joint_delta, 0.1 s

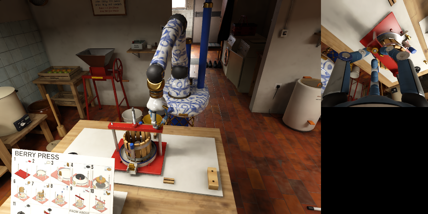R joints 1 23 -11 101 5 56 56, 507 -77 1036, 0 0 -100, 34 -94 0, 28, tips 0 -21 147, 21 11 147, -18 10 147. Torso joints 580. Base. Camera 1187 55 1545, -84 -14 -52, -15 99 -3

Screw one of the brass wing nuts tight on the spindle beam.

R472500468504515499650499t500499501i497500499m500500500 B500500500
